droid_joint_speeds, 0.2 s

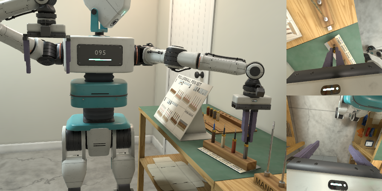R joints 126 49 -89 112 -57 105 -112, 349 -201 350, 0 0 -100, 0 100 0, 128. L joints 93 5 99 53 -98 -84 115, 532 530 119, 0 0 -100, -13 -99 0, 11. Torso joints 386. Base. Camera 1437 -66 486, -96 20 -21, 20 98 3

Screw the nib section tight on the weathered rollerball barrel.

[-0.01, 0.01, 0.00, 0.02, -0.01, -0.01, 0.01, 0.00, -0.02, -0.02, -0.02, 0.04, 0.04, 0.01, -2.03, 1.00, 0.007, 0.000, 0.000, 0.00]
